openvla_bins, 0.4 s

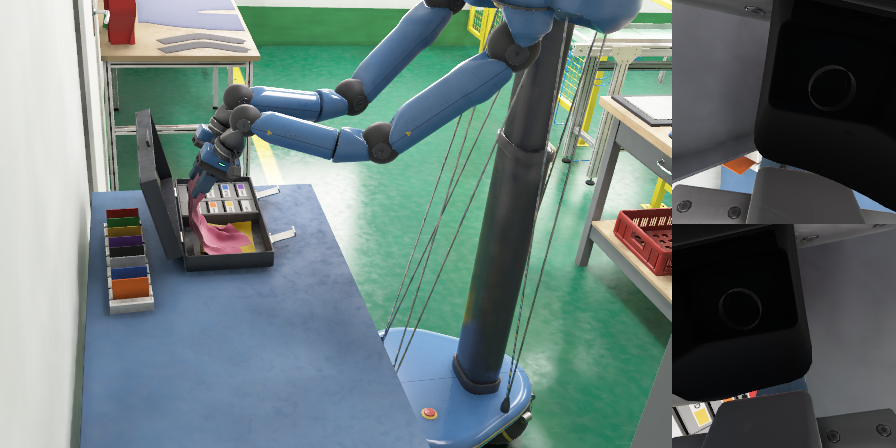R -355 -123 2003, -51 83 22, -81 -38 -45, 2. L -333 -75 1922, -56 74 38, 81 38 45, 2. Base. Camera 1102, 8 -86 -50

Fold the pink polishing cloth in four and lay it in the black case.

125 108 118 128 127 130 0 125 109 118 128 127 130 0 128 128 128
